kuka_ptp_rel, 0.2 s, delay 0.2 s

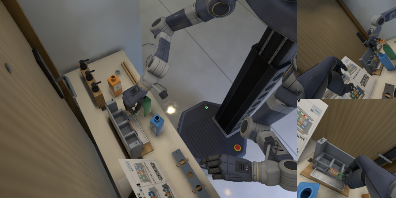R joints 37 49 -79 99 18 -75 57, 547 -93 142, 10 10 -99, 99 -5 9, 0, tips 15 39 124, 17 51 125, 6 45 63, -10 43 56, -22 42 51. L joints 20 18 29 113 67 -104 -54, 439 265 254, 44 -37 -82, -63 53 -57, 26, tips 15 -19 124, 15 -75 125, 6 -43 74, -10 -41 66, -21 -39 60. Torso joints 630. Base. Camera 707 345 1058, -23 -44 -87, -87 49 -1

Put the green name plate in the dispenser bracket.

R: PTP_REL {A1 -6.17, A2 0.78, A3 1.77, A4 -4.37, A5 -0.98, A6 0.09, A7 2.24}
L: GRIP(25.9)
